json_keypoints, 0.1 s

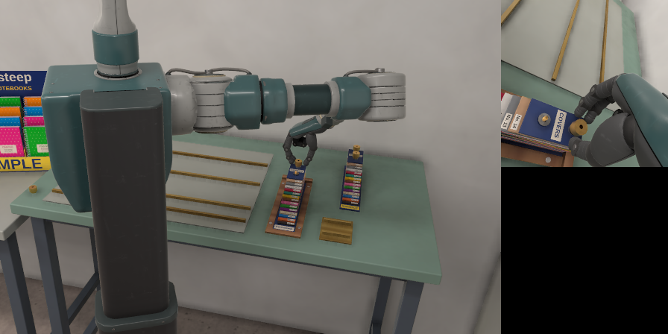R 372 -488 84, 1 0 -100, 62 78 1, 25, tips 15 27 124, 24 67 125, 6 67 126, -10 41 65, -22 40 58. Base. Camera -854 7 768, 84 -24 -48, -25 -97 4
{"arm": {"points": [371.0, -488.0, 204.5, 358.2, -505.4, 84.3, 386.0, -470.5, 84.6], "thumb": [14.8, 27.3, 124.4], "index": [24.0, 67.0, 125.5], "middle": [6.3, 66.8, 125.7], "ring": [-9.8, 41.1, 64.6], "little": [-21.8, 39.7, 58.3]}, "base": [0.0, 0.0, 0.000]}

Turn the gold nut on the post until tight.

{"arm": {"points": [373.2, -488.8, 205.5, 369.4, -510.1, 85.3, 378.5, -466.1, 85.6], "thumb": [14.9, 27.1, 124.4], "index": [24.0, 67.2, 125.5], "middle": [6.3, 66.1, 125.7], "ring": [-9.8, 40.1, 65.6], "little": [-20.8, 39.7, 59.2]}, "base": [0.1, 0.2, 0.000]}
